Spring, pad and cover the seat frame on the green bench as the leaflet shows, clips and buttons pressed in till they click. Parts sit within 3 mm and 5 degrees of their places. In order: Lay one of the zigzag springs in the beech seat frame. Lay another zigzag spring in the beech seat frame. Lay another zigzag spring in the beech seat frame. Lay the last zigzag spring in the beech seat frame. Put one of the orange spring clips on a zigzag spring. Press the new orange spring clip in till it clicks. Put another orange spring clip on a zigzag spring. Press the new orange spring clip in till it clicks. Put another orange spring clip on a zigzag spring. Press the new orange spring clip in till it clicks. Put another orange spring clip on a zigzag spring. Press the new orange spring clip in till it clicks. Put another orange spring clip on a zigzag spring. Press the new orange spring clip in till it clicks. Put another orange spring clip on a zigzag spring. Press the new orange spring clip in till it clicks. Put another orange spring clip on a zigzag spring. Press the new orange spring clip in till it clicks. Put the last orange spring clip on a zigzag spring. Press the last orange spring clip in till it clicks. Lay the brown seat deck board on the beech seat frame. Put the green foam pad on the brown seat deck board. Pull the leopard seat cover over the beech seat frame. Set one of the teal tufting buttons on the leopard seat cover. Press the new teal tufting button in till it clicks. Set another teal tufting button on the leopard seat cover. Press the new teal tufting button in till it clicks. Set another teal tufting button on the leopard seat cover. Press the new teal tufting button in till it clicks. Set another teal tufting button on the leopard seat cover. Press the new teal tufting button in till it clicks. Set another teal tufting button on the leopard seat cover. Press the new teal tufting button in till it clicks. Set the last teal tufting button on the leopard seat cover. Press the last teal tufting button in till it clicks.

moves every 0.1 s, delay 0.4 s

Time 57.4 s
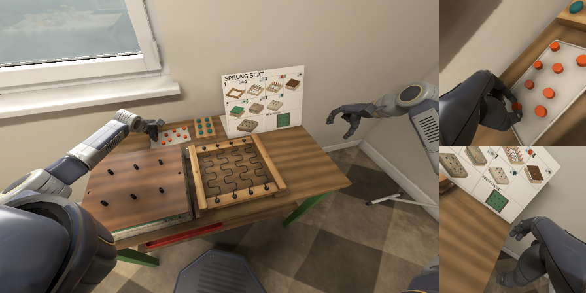C549 R621609365500600500477500597072t515503625i523590626m506591626r490540566l479539560e621573265 L424645391499600500504500400004t515467624i516439625m506456572r490460563l479461557e395589292 E511550

L549488497e514496521
L550494497m500500497r500499498l500499498e517499522
L551498496e520500523
L551499496m500500497r499499499e523501523
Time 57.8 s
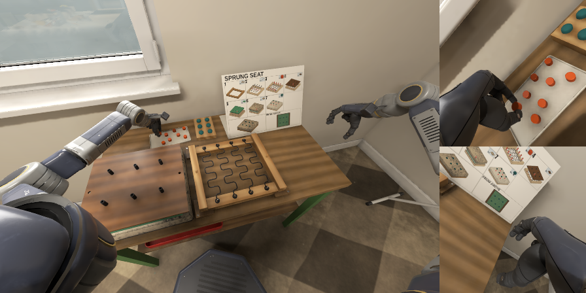C549 R621608365500600500477500597072t515503625i523590626m506591626r490540566l479539560e621573265 L433636391499600500504500400004t515467624i515439625m506456568r491460560l479460554e395585295 E511550

L551499496e526501523
L551500496e529501523
L551500496m500499499r500499499l500499499e531500523
L551500496e533499522
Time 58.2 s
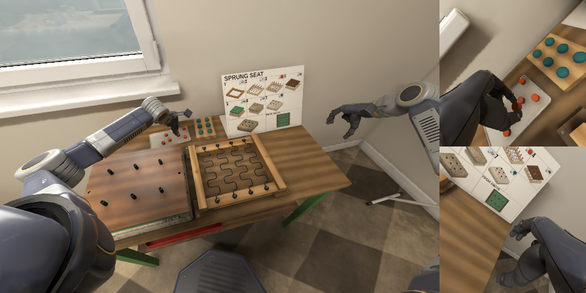C549 R621608365500600500477500597072t515503625i523590626m506591626r490540566l479539560e621573265 L452633389499600500504500400004t515467624i515439625m507456565r491459558l479459552e402584304 E511550

L550499497e535498520
L550499497e539498519
L551500496e541497517
L551500496e542497514
